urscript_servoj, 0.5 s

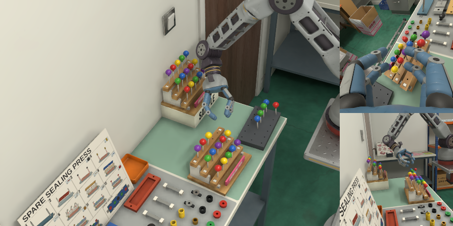R joints -11 37 105 48 78 -39, 668 265 225, -51 65 -57, 85 47 -23, 31, tips 18 -24 146, 18 24 146, -18 24 147, -18 -23 146. Torso joints 463. Base. Camera 158 1352 1350, 41 -61 -68, -86 -51 -7
servoj([-0.1878, 0.6379, 1.8374, 0.8443, 1.3543, -0.6892])
rq_move(192)
set_thumb([0.018, -0.024, 0.146])
set_index([0.018, 0.024, 0.146])
set_middle([-0.018, 0.024, 0.147])
set_ring([-0.018, -0.023, 0.146])
set_torso([0.463])
set_base([0.000, 0.000, 0.0000])

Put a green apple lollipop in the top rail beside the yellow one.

servoj([-0.2456, 0.4352, 1.9451, 0.3359, 1.1763, -0.1327])
rq_move(191)
set_thumb([0.018, -0.023, 0.146])
set_index([0.018, 0.023, 0.146])
set_middle([-0.018, 0.024, 0.146])
